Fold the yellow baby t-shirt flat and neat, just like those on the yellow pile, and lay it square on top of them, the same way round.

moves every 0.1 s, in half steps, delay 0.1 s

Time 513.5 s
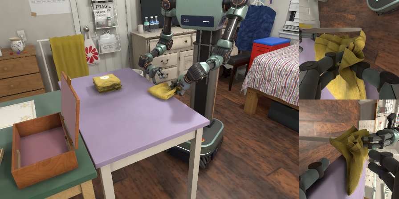C527 R514633572547533418520406473068t500457645i512542647m488542646e530595684 L534633540459571557541571442000t500507642i512490645m488490645e606591570

R512506490489510496500t500495500i500505500m500505500
R514504488490510498500
R512502487494506500500
R513500481
R513498478
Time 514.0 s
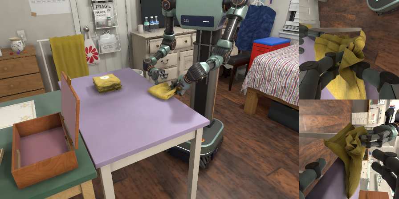C527 R517634568542526413516404479078t500452645i512547647m488547646e536596681 L534633540459571557541571442000t500507642i512490645m488490645e606591570

R514500477
R514500477
R516500478
R516498478
R514498480
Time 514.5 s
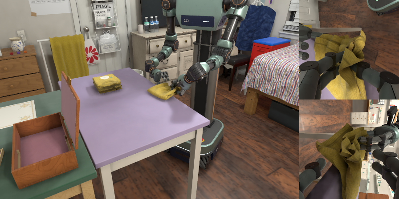C527 R521635561542526413516404479079t500451645i512547647m488547646e541597675 L534633540459571557541571442000t500507642i512490645m488490645e606591570

R513498481
R510498484
hold
hold
hold
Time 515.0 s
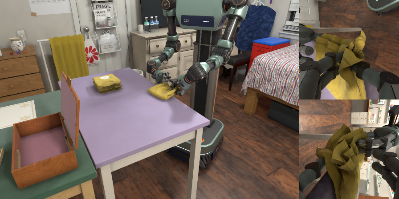C527 R523635557542526413516404479079t500451645i512547647m488547646e542598671 L534634540459571557541571442000t500507642i512490645m488490645e606591570

hold
hold
R500500500
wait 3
Rt500504500i500498500m500498500
R500496503499500498500t500509500i500494500m500494500
Rt500503500i500499500m500498500
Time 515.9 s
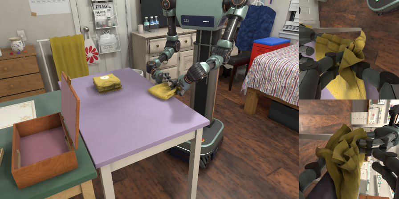C527 R523635557542526413515403479076t500453645i512547647m488546646e542598671 L534634540459571557541571442000t500507642i512490645m488490645e606591570

Rt500510500i500492500m500491500
R501496502499498498500t500503500i500497500m500497500
Rt500505500i500496500m500496500
Rt500514498i500488499m500489499
R501496502t500505500i500495500m500495500
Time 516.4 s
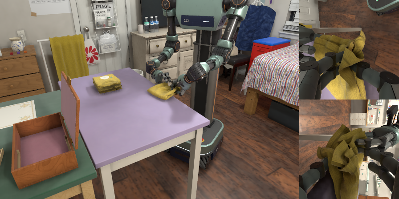C527 R523634557543525413514403480062t500461645i512540647m488540646e541598671 L534634540459571557541571442000t500507642i512490645m488490645e606591570

R501496502500498500500i500495500m500495500
R501496502499498498500t500505500i500496500m500496500
R498496501t500514497i500490498m500490498
Rt500504500i500495500m500496500
R500498503500498500500t500501500i500499500
